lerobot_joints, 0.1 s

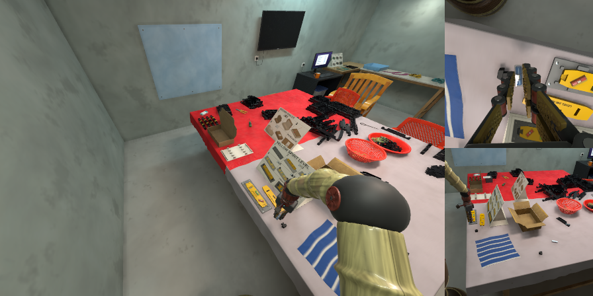R joints -17 19 35 92 -1 34 35, 549 157 111, -1 -1 -100, 29 96 -2, 13. Torso joints 225. Base. Camera 50 237 974, 64 39 -66, 52 -85 0
{"j1.pos": -17.0, "j2.pos": 19.2, "j3.pos": 35.3, "j4.pos": 92.2, "j5.pos": -0.9, "j6.pos": 34.1, "j7.pos": 34.8, "grip.pos": 10, "t1.pos": 225.0, "forward.pos": 0.0, "left.pos": 0.0, "turn_left.pos": 0.0}

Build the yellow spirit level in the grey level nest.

{"j1.pos": -20.3, "j2.pos": 24.3, "j3.pos": 32.7, "j4.pos": 85.6, "j5.pos": -0.1, "j6.pos": 37.7, "j7.pos": 40.7, "grip.pos": 6, "t1.pos": 224.9, "forward.pos": 0.0, "left.pos": 0.1, "turn_left.pos": 0.0}
